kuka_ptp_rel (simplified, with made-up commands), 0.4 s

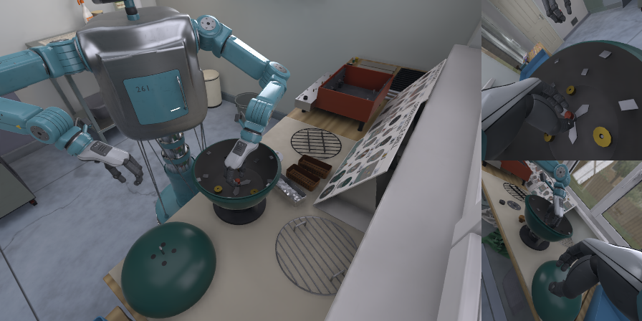R joints 105 54 -108 113 88 -35 3, 479 -139 1003, 6 8 -99, 54 84 10, 33, tips 15 23 124, 23 71 125, 7 71 125. L joints 59 42 -56 94 75 -63 -21, 524 164 918, 0 1 -100, -50 86 1, 22, tips 15 -28 125, 23 -65 125, 7 -66 126. Torso joints 325. Base. Camera 1033 8 1492, -69 23 -68, 37 93 -5

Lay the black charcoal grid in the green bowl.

R: PTP_REL {A1 0.03, A2 -0.01, A3 -0.01, A4 0.06, A5 -0.09, A6 -0.01, A7 0.11}
R: GRIP(32.8)
L: PTP_REL {A1 1.51, A2 2.53, A3 1.53, A4 3.82, A5 0.34, A6 -2.41, A7 4.30}
L: GRIP(38.2)
L: SET_thumb({thumb_x -0.2, thumb_y 10.1, thumb_z -0.1})
L: SET_index({index_x 0.0, index_y -11.5, index_z 0.6})
L: SET_middle({middle_x 0.0, middle_y -9.6, middle_z 0.0})
